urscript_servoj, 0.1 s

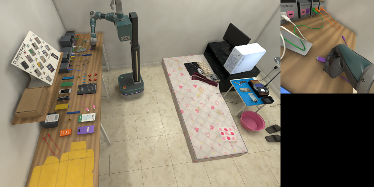R joints 89 39 -127 112 -125 90 -3, 465 -222 6, 22 1 -98, 3 -100 0, 0, tips 18 36 106, 19 52 108, 7 43 70, -10 40 62, -21 39 55. Torso joints 699. Base. Camera 262 1647 1305, -15 -58 -80, -97 26 -1
servoj([1.5495, 0.6880, -2.2252, 1.9556, -2.1877, 1.5772, -0.0566])
rq_move(255)
set_thumb([0.018, 0.036, 0.106])
set_index([0.019, 0.052, 0.108])
set_middle([0.007, 0.043, 0.070])
set_ring([-0.010, 0.040, 0.062])
set_little([-0.021, 0.039, 0.055])
set_torso([0.699])
set_base([0.000, 0.000, 0.0000])

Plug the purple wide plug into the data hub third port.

set_thumb([0.018, 0.043, 0.103])
set_index([0.020, 0.046, 0.105])
set_middle([0.007, 0.043, 0.067])
set_ring([-0.010, 0.040, 0.059])
set_little([-0.021, 0.039, 0.053])
set_base([0.000, 0.000, -0.0003])
